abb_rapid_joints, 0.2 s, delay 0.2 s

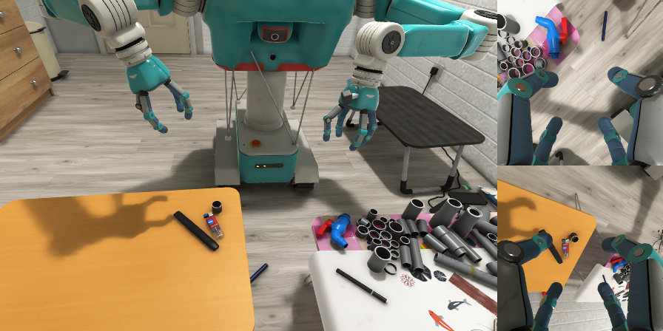R joints 82 84 -50 109 -75 76 153, 530 -283 564, 4 35 -94, 32 89 34, 74, tips 0 -47 123, 39 0 123, 0 40 123, -40 0 123. L joints 95 54 -65 112 -107 83 -11, 541 119 508, 20 -13 -97, -1 -99 13, 74, tips 0 47 124, 40 0 124, 0 -40 124, -40 0 124. Torso joints 29. Camera 1054 -162 859, -77 7 -64, 7 100 3
T_ROB_R: MoveAbsJ [82.3,84.0,-50.3,109.3,-74.9,75.8,153.5], vmax, fine, tool0;
T_ROB_R: g_MoveTo 73.6;
T_ROB_R: Set_thumb [0.0,-47.2,123.3];
T_ROB_R: Set_index [39.5,0.0,123.5];
T_ROB_R: Set_middle [0.0,39.8,123.5];
T_ROB_R: Set_ring [-39.7,0.0,123.5];
T_ROB_L: MoveAbsJ [95.2,53.6,-65.1,111.8,-107.0,82.7,-11.1], vmax, fine, tool0;
T_ROB_L: g_MoveTo 73.8;
T_ROB_L: Set_thumb [0.0,47.3,123.6];
T_ROB_L: Set_index [39.9,0.0,123.6];
T_ROB_L: Set_middle [0.0,-39.9,123.6];
T_ROB_L: Set_ring [-39.9,0.0,123.6];
Set_torso [28.7];

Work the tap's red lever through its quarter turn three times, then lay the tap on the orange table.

T_ROB_R: MoveAbsJ [75.9,84.4,-48.3,106.8,-70.0,64.4,156.3], vmax, fine, tool0;
T_ROB_R: g_MoveTo 43.6;
T_ROB_R: Set_thumb [0.0,-30.4,123.4];
T_ROB_R: Set_index [26.5,0.0,123.5];
T_ROB_R: Set_middle [0.0,26.8,123.5];
T_ROB_R: Set_ring [-26.8,0.0,123.5];
T_ROB_L: MoveAbsJ [89.7,51.3,-67.2,106.2,-118.1,72.7,-13.2], vmax, fine, tool0;
T_ROB_L: g_MoveTo 47.1;
T_ROB_L: Set_thumb [0.0,30.1,123.6];
T_ROB_L: Set_index [28.0,0.0,123.6];
T_ROB_L: Set_middle [0.0,-27.9,123.6];
T_ROB_L: Set_ring [-28.0,0.0,123.6];
